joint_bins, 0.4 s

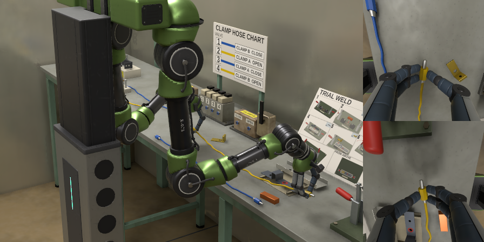R joints 16 -3 114 13 -65 159, 522 -325 73, 14 -5 -99, -99 -6 -14, 9, tips 0 -13 143, 12 13 146, -12 13 146. L joints 22 0 111 19 -67 151, 528 367 72, 14 5 -99, 99 -9 14, 10, tips 0 14 144, 12 -14 146, -12 -14 146. Torso joints 680. Base. Camera -772 -1590 976, 50 79 -35, 84 -54 0

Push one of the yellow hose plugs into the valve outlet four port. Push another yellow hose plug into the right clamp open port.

132 116 153 156 154 89 0 128 127 129 128 128 128 128 128 128 133 117 153 160 149 89 0 128 128 128 128 128 128 128 129 128 128 128 128 128
